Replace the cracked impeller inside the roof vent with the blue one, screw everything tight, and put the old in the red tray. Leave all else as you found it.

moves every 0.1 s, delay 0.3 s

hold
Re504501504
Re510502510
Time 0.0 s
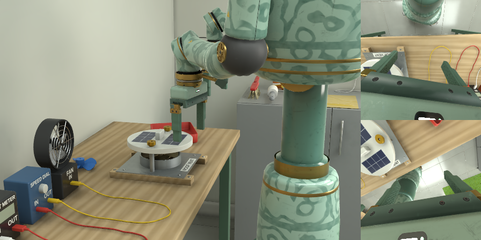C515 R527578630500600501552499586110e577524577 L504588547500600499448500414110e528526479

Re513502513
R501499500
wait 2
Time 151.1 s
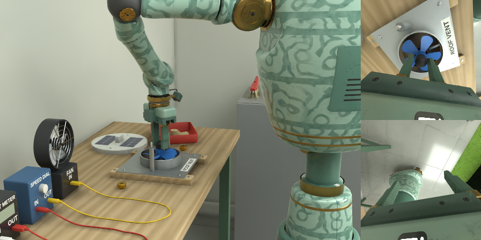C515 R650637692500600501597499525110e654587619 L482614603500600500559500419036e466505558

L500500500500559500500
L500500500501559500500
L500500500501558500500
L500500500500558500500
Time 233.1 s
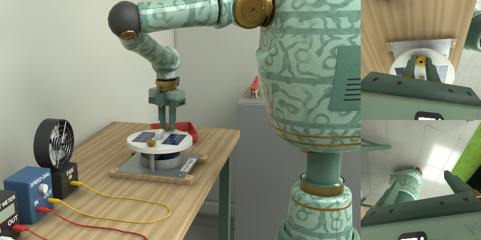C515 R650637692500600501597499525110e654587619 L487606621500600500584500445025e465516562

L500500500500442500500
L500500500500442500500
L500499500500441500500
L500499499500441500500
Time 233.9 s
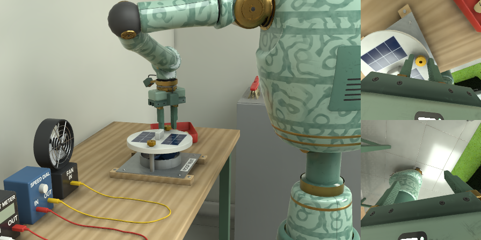C515 R650637692500600501597499525110e654587619 L488606621500600500570500571035e465516562

L500499500500441500500
L500500500500441500500
L501500500500442499500
L501500500500442499500
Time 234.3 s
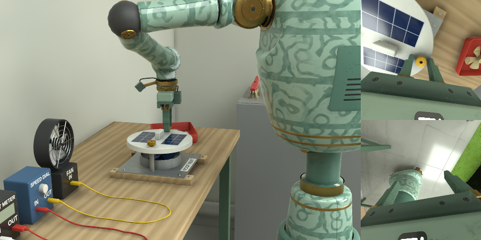C515 R650637692500600501597499525110e654587619 L487606621500600500500500600035e465516562

L500499500499442500500
L500499499499441500500
L500500500500441500500
L500500500500442500500
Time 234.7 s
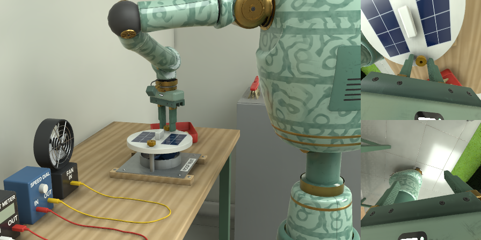C515 R650637692500600501597499525110e654587619 L488606622500600501422500563035e465516562

L500500500500442500500
L500499500500442500500
L501499499500442499500
L501500499500442499500
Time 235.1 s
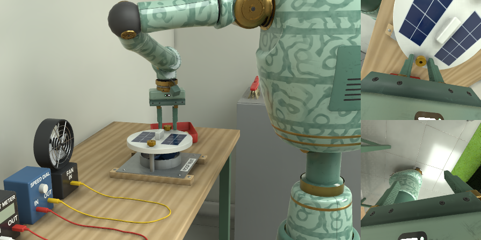C515 R650637692500600501597499525110e654587619 L487606621500600500405500469035e465516562

L500500500500442500500
L500500500500441500500
L500499500500441500500
L500499500500446500500
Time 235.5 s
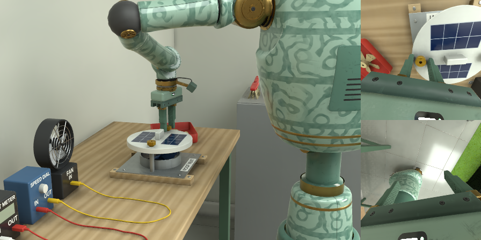C515 R650637692500600501597499525110e654587619 L488606621500600500454500411035e465516562

L500500500500467500500
L500500500500488500500
hold
hold
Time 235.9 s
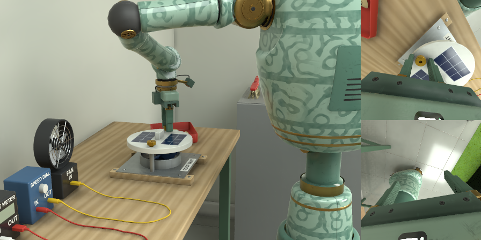C515 R650637692500600501597499525110e654587619 L487606621500600500544501410035e465516562

L501500500500525500465
L501500500500550500500
L500500499500558500500
L500500499500558500500
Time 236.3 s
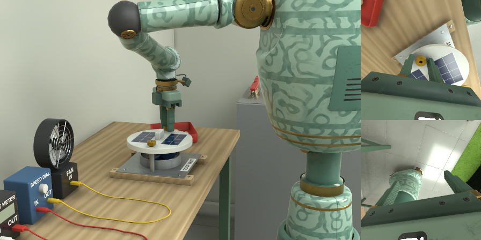C515 R650637692500600501597499525110e654587619 L487606621500600500548500412035e465516562

L500500499500559500500
L500500500500559500500
L500500500500558500500
L500500500501558500500
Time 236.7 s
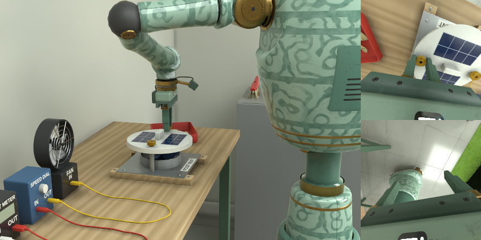C515 R650637692500600501597499525110e654587619 L487606621500600500470500405025e465516562

L500500499501559500500
L500500499500559500500
L500500499500558500500
L500500499500558500500
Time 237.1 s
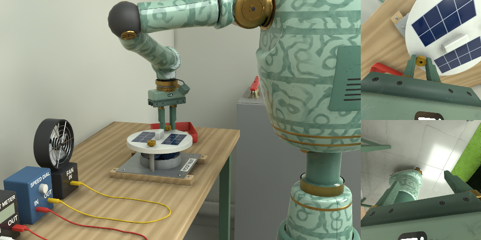C515 R650637692500600501597499525110e654587619 L487606622500600500407500464025e465516562

L500500499500558500500
L500500500500559500500
L500500500500559500500
L500500500501558500500
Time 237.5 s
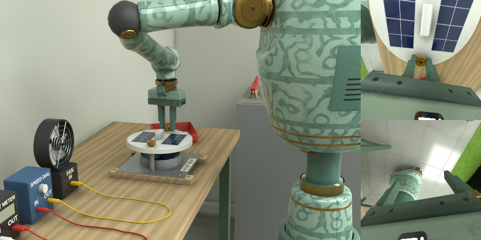C515 R650637692500600501597499525110e654587619 L487606622500600500413500550024e465516562

L500500499501558500500
L500500499501559500500
L500500500501559500500
L500500500501558500500
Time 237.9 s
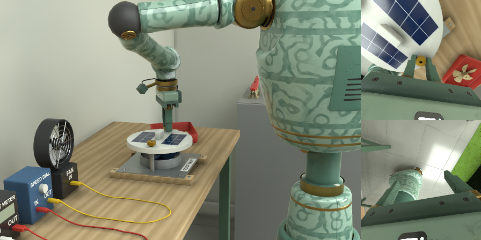C515 R650637692500600501597499525110e654587619 L487606621500600500495500600024e465516563

L500500500501558500500
L500500500501559500500
L500500500501559500500
L500500499501558500500
